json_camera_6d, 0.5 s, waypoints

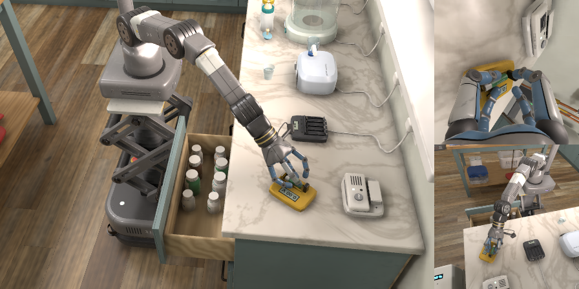R 210 91 1124, 59 78 20, -4 28 -96, 30, tips 0 -21 121, 22 0 123, 0 22 123, -24 0 123. Camera 1131, -1 -68 -74
{"arm": {"position": [0.210, 0.091, 1.124], "rotation": [0.803, -0.562, -0.196, -0.041, 0.277, -0.960], "gripper": 0.030, "thumb": [0.000, -0.021, 0.121], "index": [0.022, 0.000, 0.123], "middle": [0.000, 0.022, 0.123], "ring": [-0.024, 0.000, 0.123]}}

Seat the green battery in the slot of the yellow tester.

{"arm": {"position": [0.222, 0.091, 1.111], "rotation": [0.794, -0.568, -0.218, -0.088, 0.247, -0.965], "gripper": 0.041, "thumb": [0.000, -0.028, 0.124], "index": [0.024, 0.000, 0.123], "middle": [0.000, 0.025, 0.124], "ring": [-0.024, 0.000, 0.123]}}
